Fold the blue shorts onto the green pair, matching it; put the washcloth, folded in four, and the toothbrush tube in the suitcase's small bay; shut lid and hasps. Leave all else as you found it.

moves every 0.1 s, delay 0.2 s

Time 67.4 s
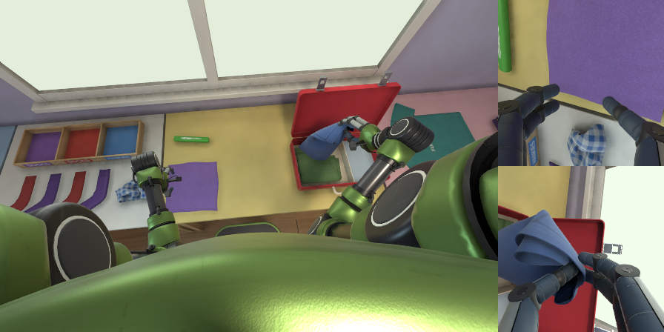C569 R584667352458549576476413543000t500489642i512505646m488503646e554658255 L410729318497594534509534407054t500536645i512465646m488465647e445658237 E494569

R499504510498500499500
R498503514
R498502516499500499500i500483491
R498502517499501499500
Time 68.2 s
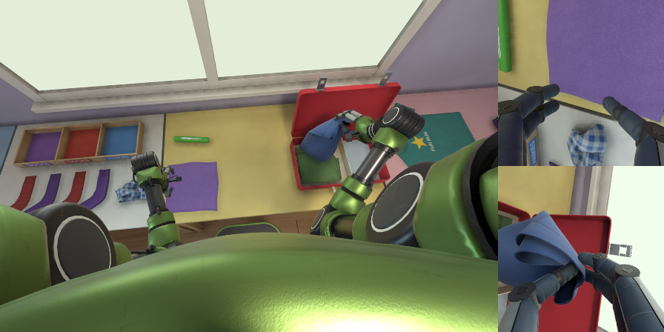C569 R583671361458554573473416547000t500489642i512505646m488503646e558657261 L410729318497594534509534406054t500536645i512465646m488465647e445658237 E494569

R498499511500502500500
R499499510500502500500
R499499509500502500500
R499499509500502500500
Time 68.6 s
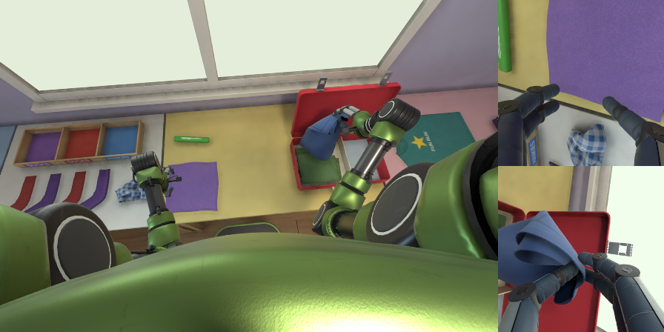C569 R583671366460555573474417548000t500489642i512505646m488503646e559657264 L410729318497594534509534406054t500536645i512465646m488465647e445658237 E494569

R499499508500502500500
R499499507
R499499506500501499500
R499499505500501499500
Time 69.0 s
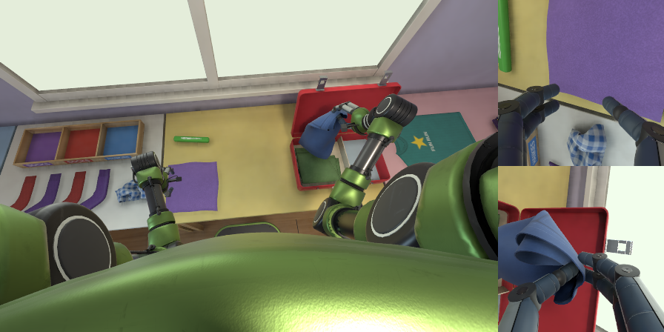C569 R583671370462555574475417550000t500489642i512505646m488503646e560657266 L410729318497594534509534406054t500536645i512465646m488465647e445658237 E494569

R499499505
R499499504500501500500
R499499504
R499499503500501500500
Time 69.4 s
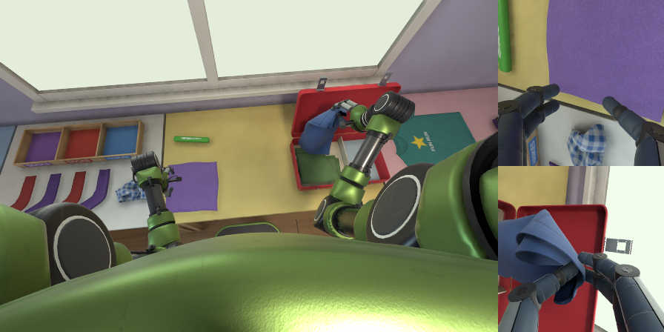C569 R582671372463556574475417550000t500489642i512505646m488503646e560656268 L410729318497594534509534406054t500536645i512465646m488465647e445658237 E494569

hold
R500499500
hold
hold
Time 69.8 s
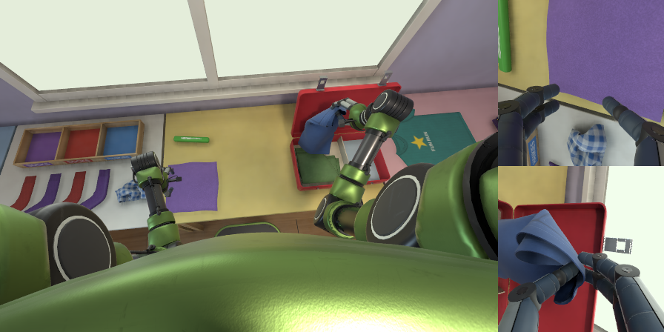C569 R582671373464556575476417550000t500488642i512505646m488503646e561656269 L410729318497594534509534406054t500536645i512465646m488465647e445658237 E494569

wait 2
R500499496
R500499493
R500499491
R501499490
R501499489
R501500487499500500500
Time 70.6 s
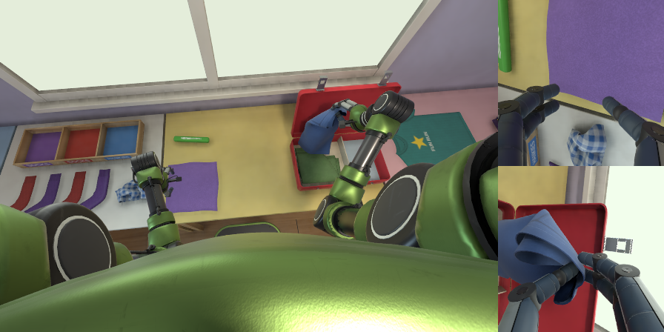C569 R582671372464556575476417550000t500488642i512505646m488503646e560656268 L410729318497594534509534406054t500536645i512465646m488465647e445658237 E494569

R501500485
R501501484
R502501482
R502502480
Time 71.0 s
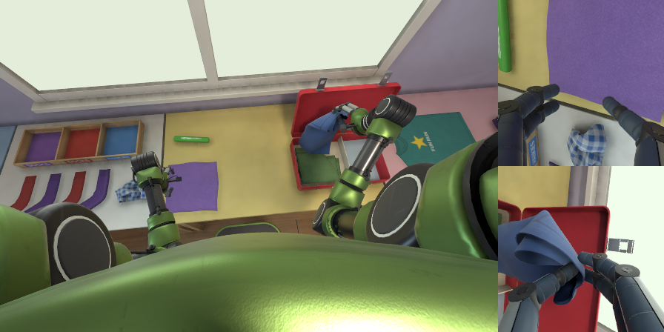C569 R583671368464557574476418551000t500488642i512505646m488503646e559657265 L410729318497594534509534406054t500536645i512465646m488465647e445658237 E494569

R502503478
R502504477499500499500
R502505475498501499500
R502506474497502498500
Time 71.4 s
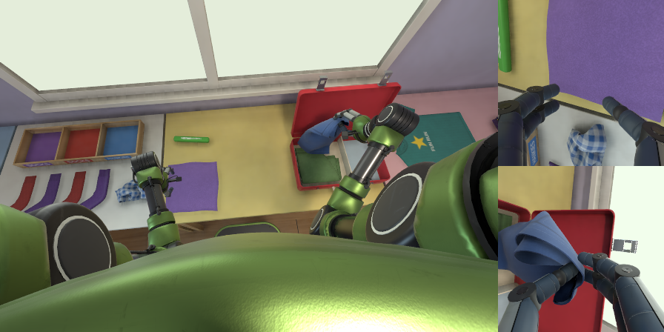C569 R584672361464557574476418551000t500488642i512505646m488503646e557657260 L410729318497594534509534406054t500536645i512465646m488465647e445658237 E494569

R502508473496502498500
R502509473495502498500
R502511473494503498500
R502512474494503497500
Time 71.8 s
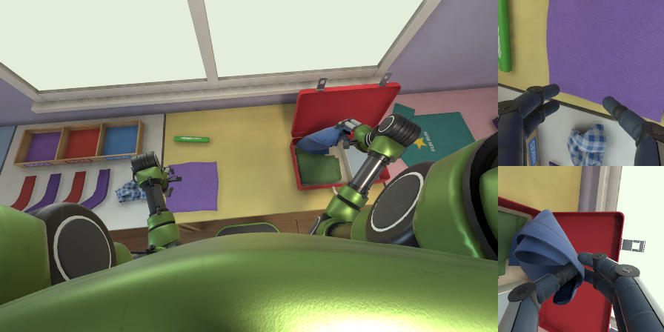C569 R585675352467560573475420554000t500488642i512505646m488504646e554658255 L410729318497594534509534406054t500536645i512465646m488465647e445658237 E494569

R502513475494503497500
R501514476494503497500
R501514478494504498500
R501514479494504498500
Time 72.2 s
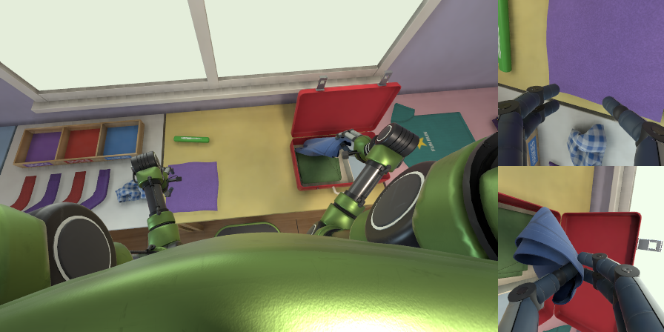C569 R585679344471565570475424560000t500488642i512504646m488504646e550658249 L410729318497594534509534406054t500536645i512465646m488465647e445658237 E494569

R501513481494504498500
R501512483494504498500
R501511485495504498500
R501511486495503498500
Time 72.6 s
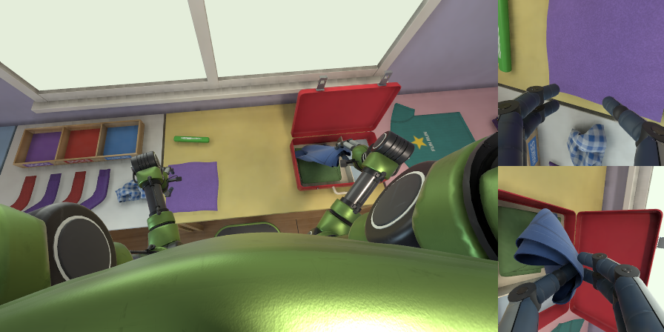C569 R586685336476572566476430567000t500488642i512504646m488504646e546657245 L410729318497594534509534406054t500536645i512465646m488465647e445658237 E494569

R501510488496503498500
R501508490497502499500
R500507491497502499500
R500507492497502499500
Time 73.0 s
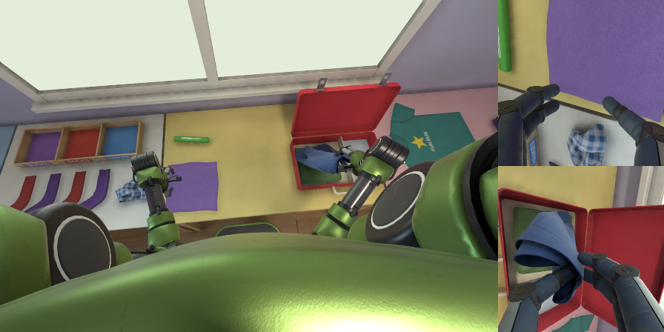C569 R587689331481576562477435572000t500488642i512504646m488504646e544657242 L410729318497594534509534406054t500536645i512465646m488465647e445658237 E494569

R500506493
R501505494498502499500
hold
R500501497
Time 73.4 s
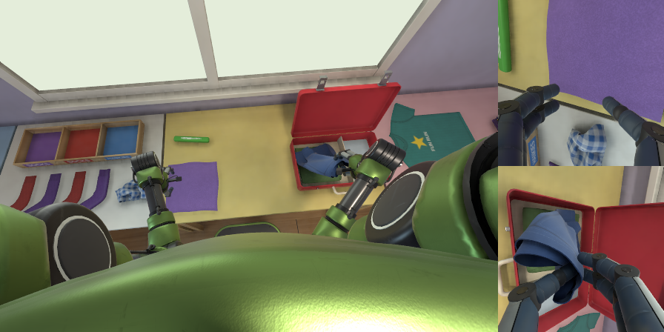C569 R587692329483578560478438575000t500488642i512504646m488504646e543657240 L410729318497594534509534406054t500536645i512465646m488465647e445658237 E494569

hold
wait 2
R500499498
R501500496
R501500494500501500500
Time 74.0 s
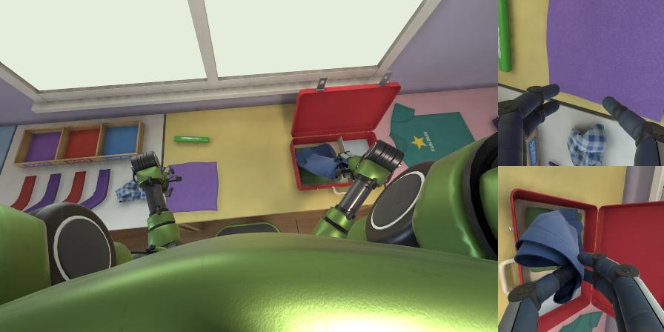C569 R587693328484579559479439576000t500488643i512504646m488504646e543656240 L410729318497594534509534406054t500536645i512465646m488465647e445658237 E494569

R501501492499501500500
R501501490499502500500
R501502488499502500500
R502502487499502500500
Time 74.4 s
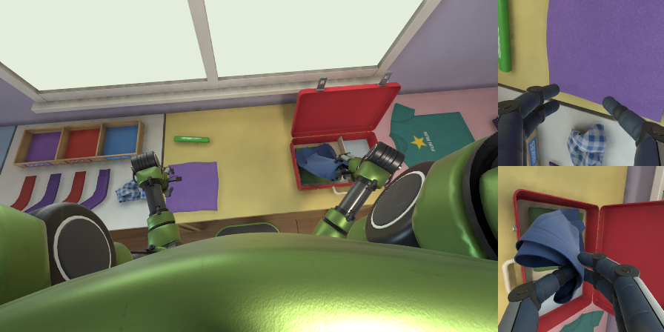C569 R587693326484579559479439577000t500488643i512504646m488504646e542656239 L410729318497594534509534406054t500536645i512465646m488465647e445658237 E494569

R502503486498502499500
R502503484498503499500
R502504483498503499500
R502504484498503500500
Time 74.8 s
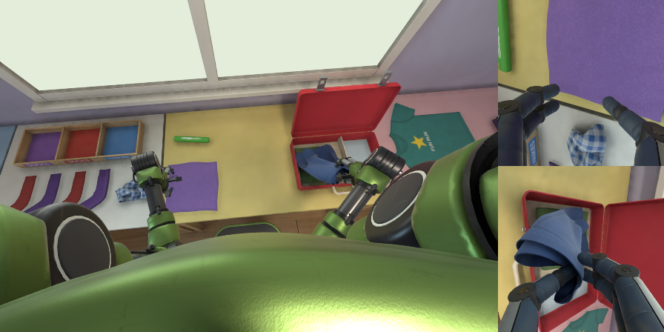C569 R588694322486580558481441578000t500488643i512504646m488504646e540656237 L410729318497594534509534406054t500536645i512465646m488465647e445658237 E494569

R502505485497503500500
R502505486497503499500
R502504488
R502503490498502499500
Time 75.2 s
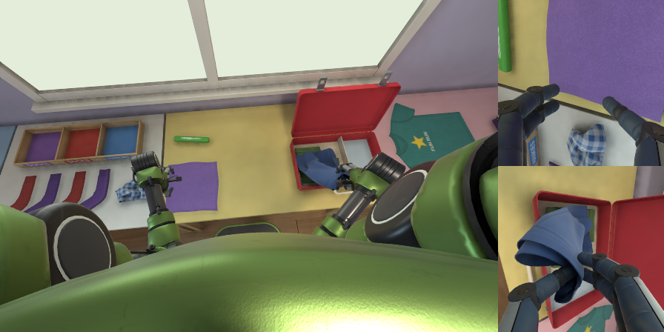C569 R589696316489582556484443581000t500488643i512504646m488504646e537655235 L410729318497594534509534407054t500536645i512465646m488465647e445658237 E494569

R501503491
R501503493498501500500
R501502494499501500500
hold
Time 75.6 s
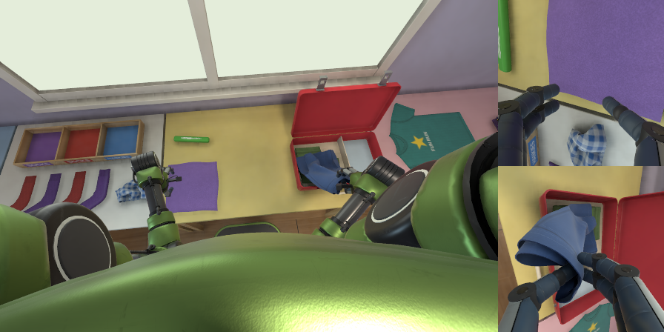C569 R589698313491584554485445582000t500488643i512504646m488504646e535654234 L410729318497594534509534406054t500536645i512465646m488465647e445658237 E494569

hold
hold
R500500497499500500500
R501500495
R501501494498500500500
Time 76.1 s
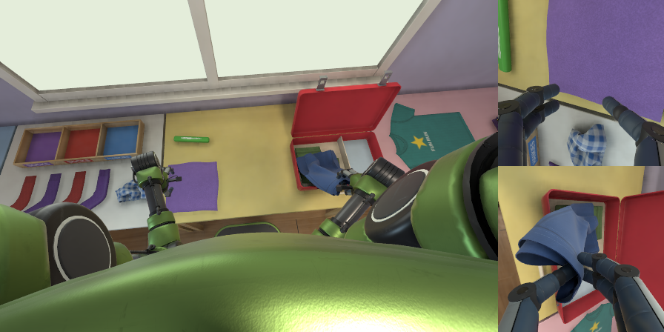C569 R589698312491584554486446583000t500488643i512504646m488504646e535654233 L410729318497594534509534406054t500536645i512465646m488465647e445658237 E494569

R501501494498499499500
R501501494497499499500
R501502493497499499500
R501502493496499499500
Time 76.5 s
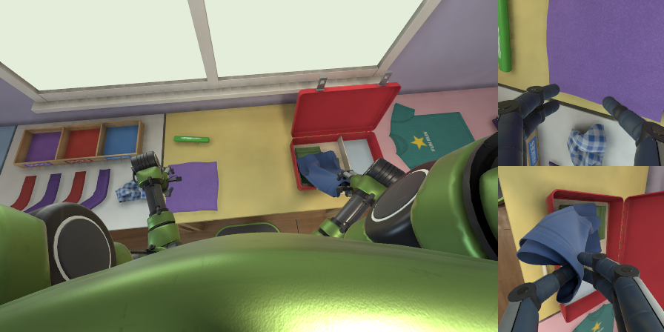C569 R590699310491585552485447584000t500488643i512504646m488504646e534654233 L410729318497594534509534406054t500536645i512465646m488465647e445658237 E494569

R501503492495499499500
R501504493495499499500
R501505494495499499500
R500507496495499499500
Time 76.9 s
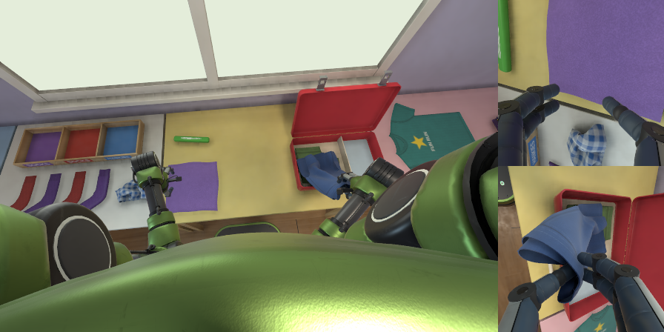C569 R590700308492588547483452586000t500488643i512504646m488503646e535654233 L410729318497594534509534407054t500536645i512465646m488465647e445658237 E494569

R500508499495500499500
R499511502496501500500
R498513504497502500500
R497512506498502500500
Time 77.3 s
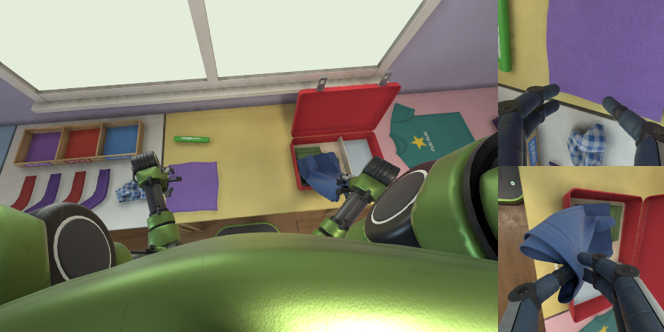C569 R590702307492590542482457589000t500488643i512504646m488503646e536654234 L410729318497594534509534407054t500536645i512465646m488465647e445658237 E494569

R497510508498502499500
R497507510500503500500
R497505511502503500500
R497503512503503501500
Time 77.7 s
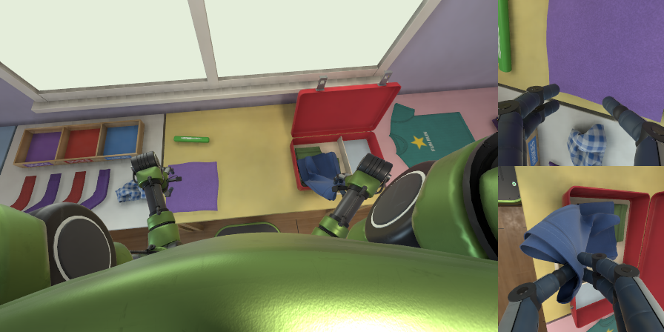C569 R589707309494592539484461591000t500488643i512504646m488503646e538655234 L410729318497594534509534407054t500536645i512465646m488465647e445658237 E494569

R497502514504502501500
R498502514503502501500
R498501514503502500500
R498501513503502500500
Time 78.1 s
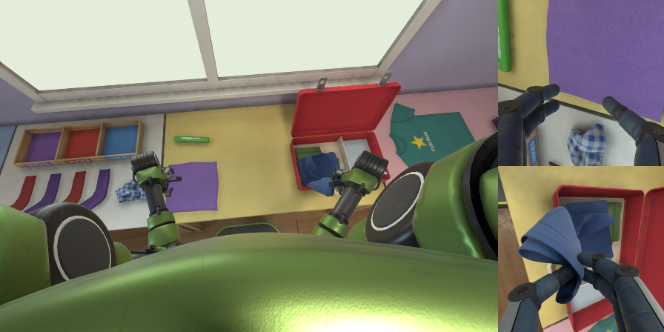C569 R588708314494590542488457590000t500488643i512504646m488503646e540655235 L410729318497594534509534407054t500536645i512465646m488465647e445658237 E494569

R498500512
R498500511502501500500
R498499510502501500500
R499500508
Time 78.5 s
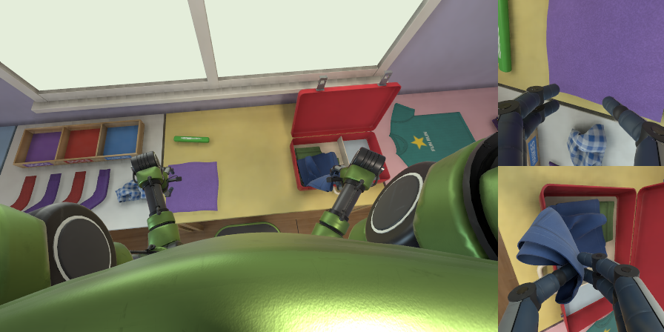C569 R587709319495589545490455589000t500488642i512504646m488503646e542656237 L410729318497594534509534406054t500536645i512465646m488465647e445658237 E494569

R499500506501501501500
R499500504
hold
R500499500
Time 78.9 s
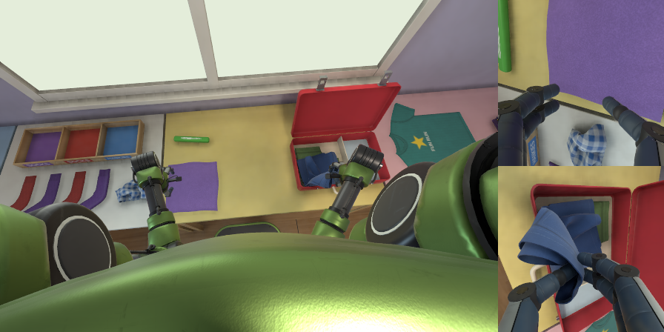C569 R587709322495588546491453588000t500488642i512504646m488503646e544656238 L410729318497594534509534406054t500536645i512465646m488465647e445658237 E494569

hold
hold
R500499501
R500500504
R499500506
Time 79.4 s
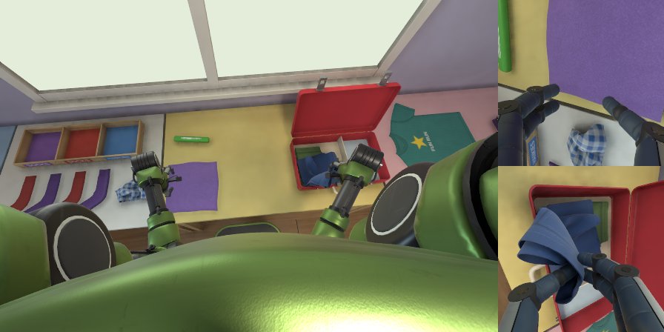C569 R587709323495588546491453588000t500488642i512504646m488503646e544656239 L410729318497594534509534406054t500536645i512465646m488465647e445658237 E494569

R499500508
R499500509499500499500
R499501510
R499502511
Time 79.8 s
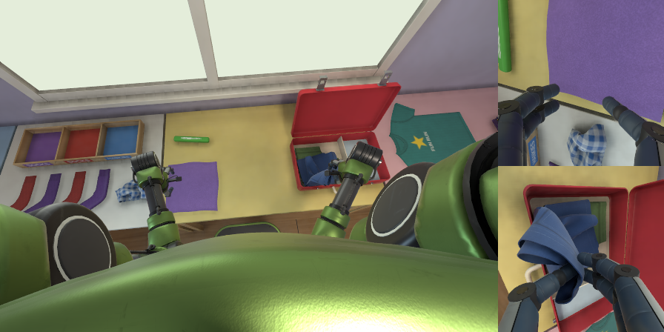C569 R587709325495588546491453588000t500488642i512504646m488503646e545657240 L410729318497594534509534406054t500536645i512465646m488465647e445658237 E494569

R498502513
R498503515499500500500
R498504516
R498505518499500500500
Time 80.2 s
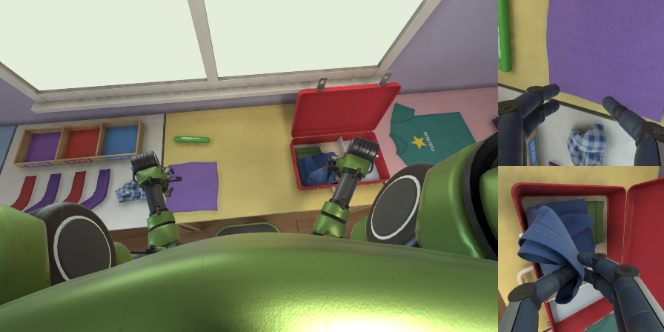C569 R586710330496589545491454589000t500488642i512504646m488503646e547657243 L410729318497594534509534406054t500536645i512465646m488465647e445658237 E494569

R498506519498500500500
R498507521497500500500
R497508522495500500500
R497510523494500500500
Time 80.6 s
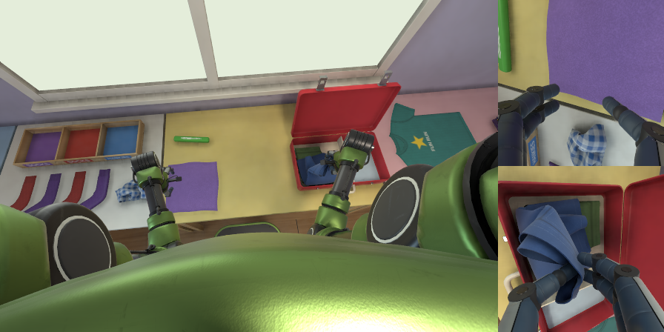C569 R585712336496590544491456589000t500488642i512504646m488503646e550658249 L410729318497594534509534406054t500536645i512465646m488465647e445658237 E494569

R497512523494500500500
R498513523493500499500
R498514522493500499500
R498515520493500499500
